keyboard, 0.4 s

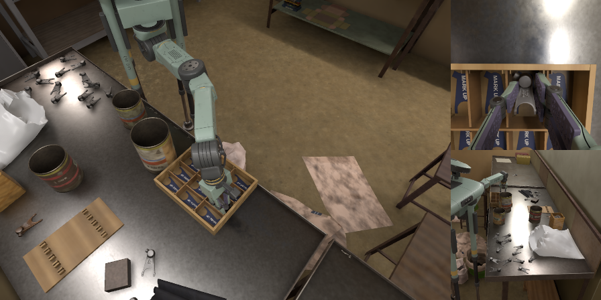R -13 799 341, 16 98 -13, -65 0 -76, 28. Base. Camera 840, -1 82 57, 100 1 0

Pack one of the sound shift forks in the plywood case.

> r14 x7
